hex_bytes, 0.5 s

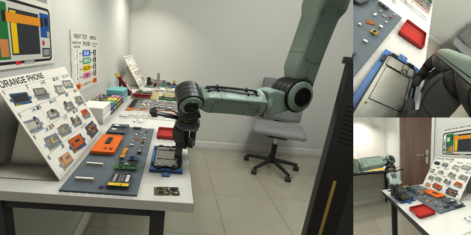R 37 359 796, 0 100 0, 12 0 99, 17, tips 23 31 129, 23 82 132, 8 52 90, -13 48 80. Base. Camera 376, 2 27 96, 100 -8 0

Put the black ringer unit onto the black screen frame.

8878066F7802801780EAA7F284D7E981C7937E3800800800800800800800800800
